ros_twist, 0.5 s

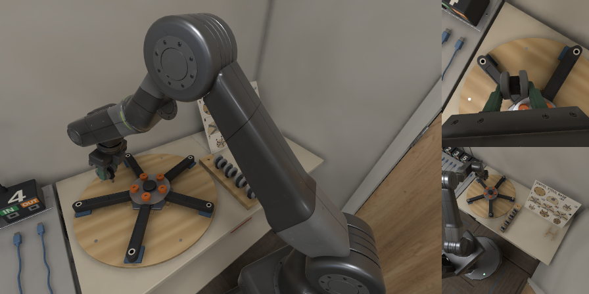R 599 403 133, 20 22 -95, 75 -66 0, 44. Base. Camera 14 311 641, 69 -39 -61, -43 -90 9

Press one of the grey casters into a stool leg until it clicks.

twist: {linear: {x: -0.040, y: 0.208, z: -0.028}, angular: {x: 0.03, y: -0.01, z: 1.12}}
gripper: {position: 0.025}
cmd_vel: {linear: {x: 0.000, y: 0.000}, angular: {z: 0.000}}
